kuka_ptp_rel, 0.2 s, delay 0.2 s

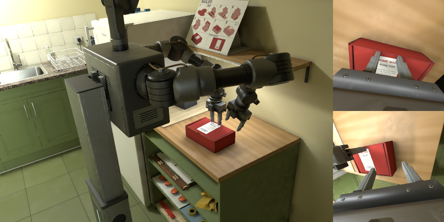R joints 94 26 -120 99 -37 3 -22, 533 -96 162, 6 43 -90, 9 -90 -42, 70. L joints 89 0 -128 67 -54 13 -14, 577 82 86, -1 0 -100, 8 -100 0, 44. Torso joints 899. Base. Camera -344 -984 843, 45 78 -43, 84 -53 -8

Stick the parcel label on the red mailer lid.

R: PTP_REL {A1 -0.15, A2 -0.23, A3 -0.03, A4 -0.71, A5 0.03, A6 0.45, A7 -0.23}
L: PTP_REL {A1 2.85, A2 5.80, A3 0.71, A4 6.41, A5 -1.06, A6 -0.75, A7 -0.71}
L: GRIP(56.0)
